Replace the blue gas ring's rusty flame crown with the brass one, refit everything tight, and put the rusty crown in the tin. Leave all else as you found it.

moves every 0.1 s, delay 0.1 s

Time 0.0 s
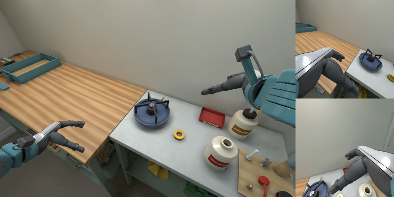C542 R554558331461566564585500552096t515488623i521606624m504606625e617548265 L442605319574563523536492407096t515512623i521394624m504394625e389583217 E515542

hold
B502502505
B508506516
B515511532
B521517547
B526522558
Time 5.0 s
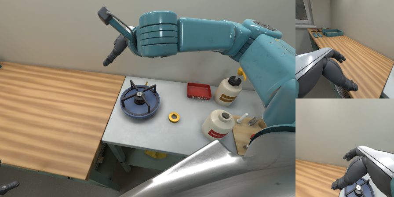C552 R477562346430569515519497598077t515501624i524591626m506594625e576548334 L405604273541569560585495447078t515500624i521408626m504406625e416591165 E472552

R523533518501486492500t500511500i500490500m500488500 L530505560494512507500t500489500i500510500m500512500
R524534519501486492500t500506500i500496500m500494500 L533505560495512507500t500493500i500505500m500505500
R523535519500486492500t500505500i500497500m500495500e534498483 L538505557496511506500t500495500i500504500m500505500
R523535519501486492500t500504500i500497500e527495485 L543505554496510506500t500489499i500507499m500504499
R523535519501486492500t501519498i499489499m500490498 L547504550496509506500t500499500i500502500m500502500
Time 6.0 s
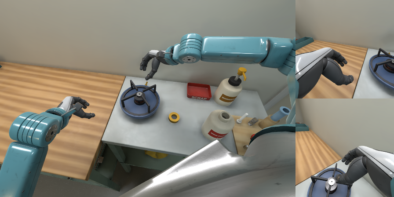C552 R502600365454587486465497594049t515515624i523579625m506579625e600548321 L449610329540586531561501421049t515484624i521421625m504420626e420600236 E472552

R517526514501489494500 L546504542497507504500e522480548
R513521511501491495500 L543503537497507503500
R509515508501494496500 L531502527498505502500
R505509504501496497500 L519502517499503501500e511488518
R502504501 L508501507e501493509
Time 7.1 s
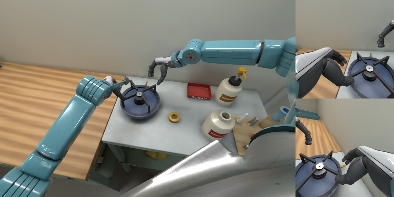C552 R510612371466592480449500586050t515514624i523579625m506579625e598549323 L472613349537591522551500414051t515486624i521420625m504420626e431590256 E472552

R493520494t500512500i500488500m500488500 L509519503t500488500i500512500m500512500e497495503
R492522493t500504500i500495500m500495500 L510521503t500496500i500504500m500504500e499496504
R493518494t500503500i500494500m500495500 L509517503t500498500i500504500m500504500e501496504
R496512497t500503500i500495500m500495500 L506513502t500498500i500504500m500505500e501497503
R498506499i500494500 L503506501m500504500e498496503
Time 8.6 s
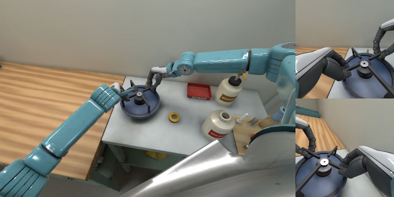C552 R506623368466592480449500586006t515536625i524557626m506557625e595554324 L477623351537591522551500414007t516465624i521443626m504443626e429587259 E472552

Rt505535481i495477490m498480489 Lt500496500i500500499
Lt501488495i499510496m500506498
Rt505535481 Lt503475489i499519492m500511496
Lt505465481i498526487m501514494
Rm497482490
Lt504465481m501512494
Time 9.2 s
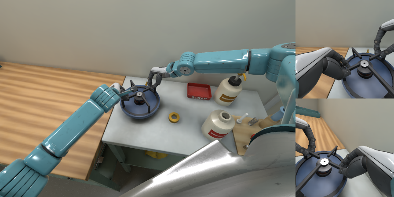C552 R506623368466592480450500586002t516538624i523554626m508554625e595554324 L477623350536591521551500414002t516462624i524446625m505445625e429587259 E472552

hold
hold
L501499500
R500499499
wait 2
R500494500 L500493500
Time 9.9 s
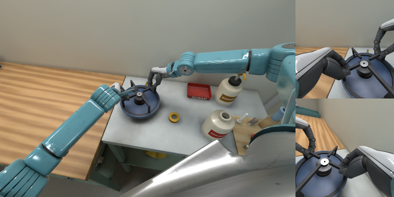C552 R506623368466592480450500586002t515537624i523554626m506554625e595554323 L477623350536591521551500414002t515462624i521445625m505445625e429587259 E472552

R500486500 L500486499
R499474500 L500475500
R498466499 L497466500
R489463501 L488462501
R476467502 L476467502
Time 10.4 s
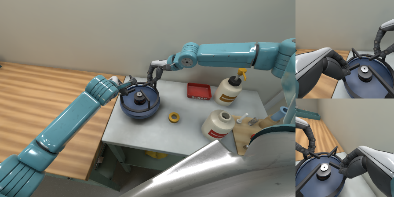C552 R504610368466592480450500586002t515537624i523554626m506554625e596549324 L475610351537591522551500414002t515462624i521445625m505445625e426583261 E472552

R462480504e473497517 L462480504e475489498
R453492505e462502520 L453493505e471492493
R449499505e457506519 L449499505e472494490
R449500505e454507516 L449500505e475494489
R450503505500500500500e453508513 L450503505e478495489
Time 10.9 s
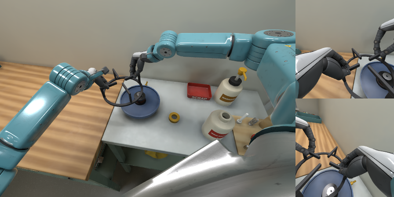C552 R483605370466592480449500586002t515537624i523554626m506554625e582550331 L454605353537591521551500414002t515462624i521445625m505445625e416580259 E472552

R451509504e452509509 L450509505e481496489
R452516504e452511505 L452516504e485498489
R455522504e452514500 L455522504e488499491
R459529504e453516496 L459528504
R463532504e454517492 L463531503
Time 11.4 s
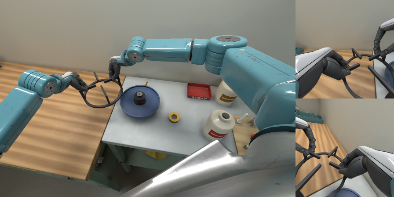C552 R458614373466592479449501586002t515537624i523554626m506554625e556555335 L428614355537591521550500414002t515462624i521445625m505445625e406578253 E472552

R473535503e462518490 L473534502
R484536501e472518489 L484535501
R494528501 L494527500
R499518500 L499517500t506466482m500513493
R501511500 L501511500
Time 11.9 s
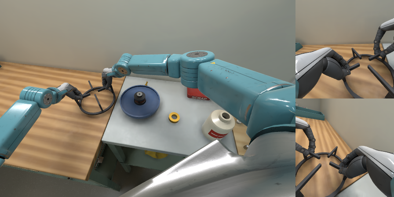C552 R447631374466592479449501586002t515537624i523554626m506554625e537565330 L417631356537590521551500414002t515462624i521445625m504445625e408580252 E472552

R501508500 L501508499
R501504500
hold
R500500500
hold
R500501500t504528487i497485494m499487493 L500501500t504473488i498519492m501510495
Rt501510497i499495498m500495498 Lt501491497i499506498m501503499
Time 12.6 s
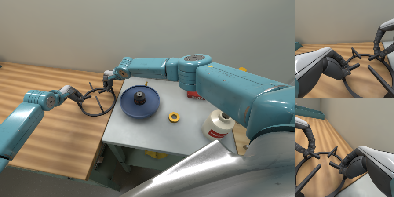C552 R447633374466592480449500586002t516537624i524554626m507554625e536566329 L417633357536591522551500414002t516462624i522445625m503445625e409581252 E472552

Rt500499500i500501500m499500500 Lt500501500i500499500m500499500
Rt500499500i499501500m499501500 Lt500501500
Rt500499500i500502500m499502500 Lt500501500i500498500m500498500
Rt500499500i500502500m500503500 Lt500501500i500498500m500497500
R500499500t500495499i500507499m500506499 L499500500t500505500i500494500m500494500
R500492500t500489499i500512499m500511499 L497495499t500512500i499489500m500489500
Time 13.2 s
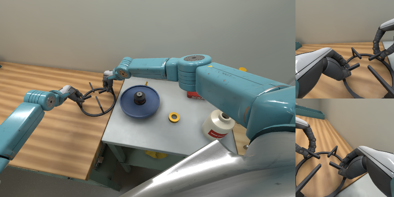C552 R447633374466592480449500586009t515533624i523557626m506558625e536566329 L418634356537591521551500414009t515466624i522442625m503441625e409581253 E472552

R501484500500501500500t500486500i500515500m500515500 L495489498t500514500i499486500m500487500
R506478497499507498500t500491500 L493481496t500510500
R512477495498514496500 L491477494i500494500m501494500
R518481494498521495500t500499500m500502500 L491479495
R521487492497527494500 L494485496
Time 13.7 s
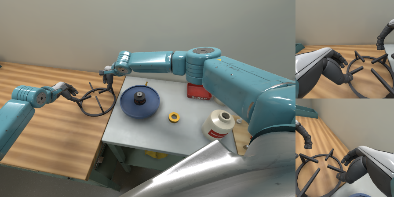C552 R452623372467593484467504594036t515522624i523572626m506573625e543562333 L414624354536591522551500414036t515479624i521428625m504428625e404579250 E472552

R525490491497533493500e506494503 L497492498
R528492489496537492500e499494502
R530493489496538491500e493496500
R530493488495538491500e488498499
R529493488495538491500e485499498
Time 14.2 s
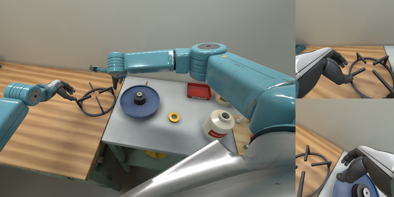C552 R467619368475597498533510594037t515521624i523572626m506573625e543560333 L413622354537591522551500414036t515479624i521428625m504427625e403579249 E472552

R529494488495538490500e482500497
R529494489495539490500e482502495
R528494489495538491500e483500496
R527495489495535491500e486494498
R525495490495532492500e488488501
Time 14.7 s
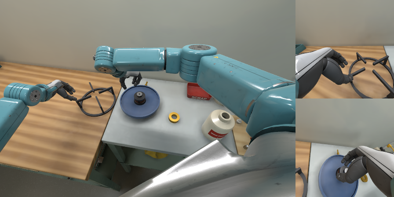C552 R483615362491600503586506550037t515521624i523572626m506573625e536559332 L413622354537591522551500414036t515479624i521428625m504427625e403579249 E472552

R520495492496527493500e490484502
R515496494497521495500e492482503
R510498496498514497500e495487502
R506499498498508498500e497493501
R503500499499504499500e498497500
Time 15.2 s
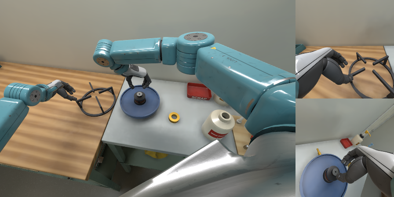C552 R491613360500600500598500518037t515521624i523572626m506573625e533552333 L413622354537591521551500414036t515479624i521428625m504427625e403579249 E472552

hold
hold
hold
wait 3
L500500501
hold
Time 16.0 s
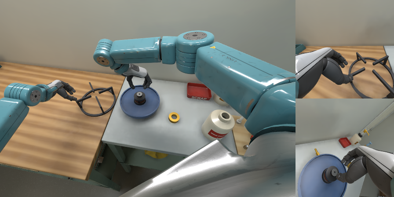C552 R491613359500600500599500517037t515521624i523572626m506573625e533552333 L413623354537591521551500414036t515479624i521428625m504427625e403579249 E472552

hold
hold
R500505499
R500512499e497502499
R501520500e494502499
R501524500
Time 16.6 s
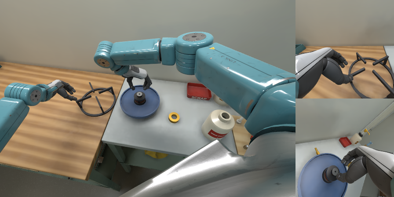C552 R491616359500600500599500517037t515521624i523572626m506573625e532552333 L413623354537591521551500414036t515479624i521428625m504427625e403579249 E472552

R501521500500500500500
R500516500t500503500i500496500m500497500
R500512500t500508500i500491500m500492500
R500509500t500507500i501494500m500494500
R500505500t500508499i500496499m500497499
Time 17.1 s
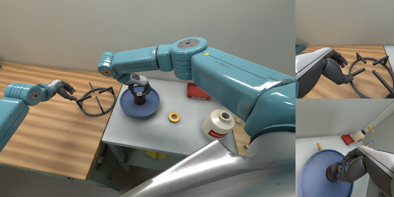C552 R492626359500600500599500517027t515525624i523567626m506568625e530557331 L413622354537591522551500414036t515479624i521428625m504427625e403579249 E472552

R500502500t501517495i499493497m500493497
Rt503527490i498487495m499489495
Rt503528489i498487495m499489495
Ri498486496m499489496 L500500500
Rt503527490
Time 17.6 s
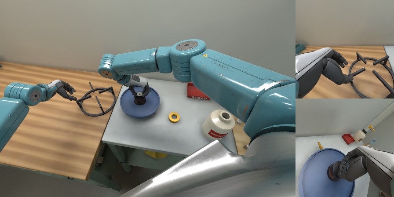C552 R491627359500600500599500517019t515530623i524564625m505563624e530557331 L413622354537591521551500414036t515479624i521428625m504427625e403579249 E472552

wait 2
R502500500500491499500
R502500500500482499500
R502500501499476500500
R502500501499472500500e518490508
R501500501500469500500t498527489i498486495
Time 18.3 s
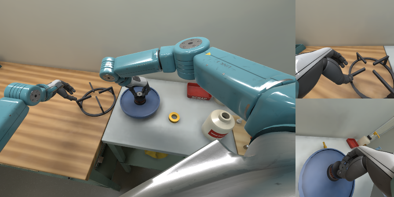C552 R491627359500600499590500543018t519530624i523563625m505562624e535555333 L413622354537591522551500414036t515479624i521428625m504427625e403579250 E472552

R501500502500469500500
R501500502500469500500
R501500501500468500500t492526489
R500500501500463500500e525486506
R500500501500459500500t489526490m501493497
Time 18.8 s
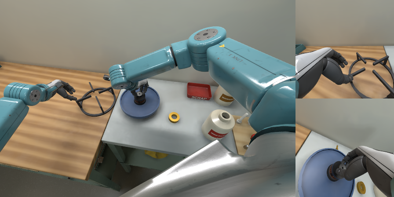C552 R492627359501600500552500585016t524531623i523564625m505561623e546549336 L413622354537591522551500414036t515479624i521428625m504427625e403578250 E472552

R500500501500457500500
R501500501499457500500e534487502
R502500501499457500500t496526489i499489496m500489495
R502501502500457500500e532487499
R502500502500457501500
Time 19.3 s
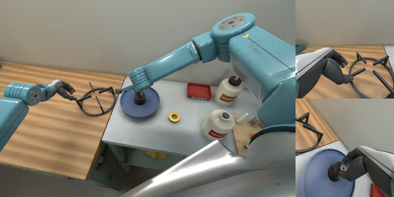C552 R491627359501600499477501597018t513530624i524561624m506565624e562543337 L413622354537591522551500414036t515479624i521428625m504427625e403579250 E472552

R502500502500461501500t501527489i498491497m500488495
R502500503500475500500
R502500503
hold
hold
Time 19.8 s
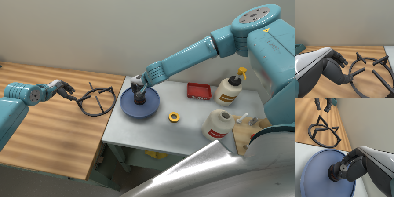C552 R491627359501600499436501577018t512530623i524561624m507565624e569540336 L413622354537591522551500414036t515479624i521428625m504427625e403578250 E472552

R502500503t502520493i499493498m499490497
R502500502500504500500t500507498i500498499m500497499
R502500502500523500500t500499500i500501500m500501500e491506501
R502500502500544500500
R502500502501555500500t499498500i499502500m500501500e464513503
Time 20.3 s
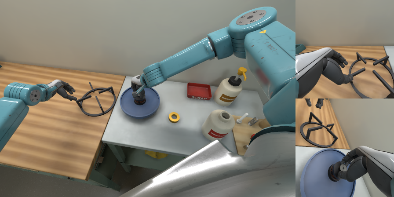C552 R491627359500600499464501593022t512528624i524563625m507567624e565543337 L413622354537591522551500414036t515479624i521428625m504427625e403578250 E472552

R501501501501557499500t500498500i499502500m500502500
R501500500500556499500
R500500499500556500500m500501500e457516495
R499500500501556499500m500498500
R499499500501556499500t503499501i500502501m499499501
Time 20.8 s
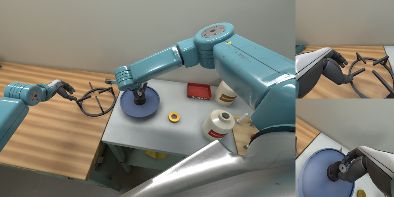C552 R491627359500600500555500583026t512526624i523565625m507568624e547550336 L413622354536591522551500414036t515479624i521428625m504427625e403579249 E472552

R500500499500556500500m499497501
R500500500500548500500t503502500i500501500m499501500e468511489
R500500500500509499500t502508498i500496499m500498499
R500499501501468500500t501502500i500499500m501500500
R501500501500448500500t500504500i500497500m500497500
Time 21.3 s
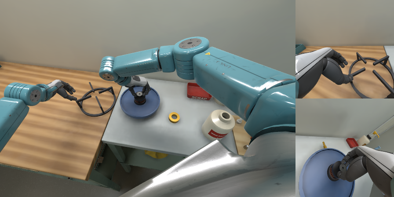C552 R491627359501600500592500539023t516529624i523566625m506567625e532556331 L413622354537591521551500414036t515479624i521428625m504427625e403578249 E472552

R501500500500443500500t500508498i500496499m500495499e537483511
R501500500500443500500t500513496i499494498m499494498
R501500500499443500500e542481507
R500500500499444500500t500512497i499494499m500495499
R500499500499444501500t500509498i500495499m500496499e544483501
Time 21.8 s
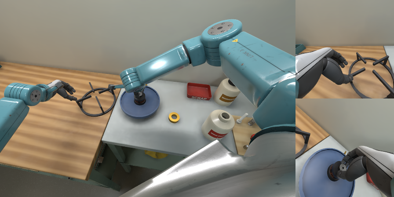C552 R491627359501600500503500600020t516529624i523565625m506564624e556546337 L413623354537591521551500414036t515479624i521428625m504427625e403579249 E472552

R501499500499443501500t500503500i500498500m500499500
R500500500500451501500t500499500i500501500m500501500e531485497
R500500500500490501500t500498500m500502500
R500500501500532500500i500502500
R499500501500552500500e465514503
